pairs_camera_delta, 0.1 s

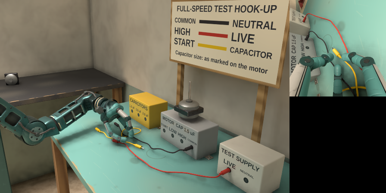R -62 147 1008, 60 75 -29, -47 62 63, 22, tips 0 -19 152, 17 10 152, -16 10 152. Base. Camera 1341, 0 -95 -32

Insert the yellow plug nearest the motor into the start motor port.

position x=+16 y=+6 z=-8 rotation rx=+0.0 ry=-0.5 rz=-0.2 grip=+1 thumb thumb_x=+0 thumb_y=+1 thumb_z=+0 index index_x=+0 index_y=+0 index_z=+0 middle middle_x=-1 middle_y=+0 middle_z=+0 | base forward=+0 left=+0 turn_left=+0.0
